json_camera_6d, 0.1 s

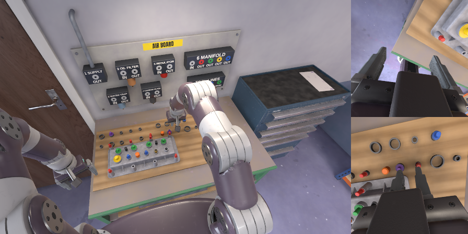R -3 33 948, -7 42 90, 97 -19 16, 25. L -382 251 681, 0 65 76, 83 -42 36, 94. Base. Camera 850, 0 -65 -76
{"right": {"position": [-0.003, 0.033, 0.948], "rotation": [-0.243, -0.885, 0.398, 0.968, -0.193, 0.161], "gripper": 0.025}, "left": {"position": [-0.382, 0.251, 0.681], "rotation": [-0.558, -0.631, 0.539, 0.830, -0.425, 0.362], "gripper": 0.094}, "base": [0.000, 0.000, 0.000]}

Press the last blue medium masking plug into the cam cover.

{"right": {"position": [0.026, 0.002, 0.980], "rotation": [-0.227, -0.888, 0.399, 0.972, -0.181, 0.149], "gripper": 0.025}, "left": {"position": [-0.382, 0.251, 0.682], "rotation": [-0.558, -0.631, 0.539, 0.830, -0.424, 0.363], "gripper": 0.094}, "base": [0.000, 0.000, 0.000]}
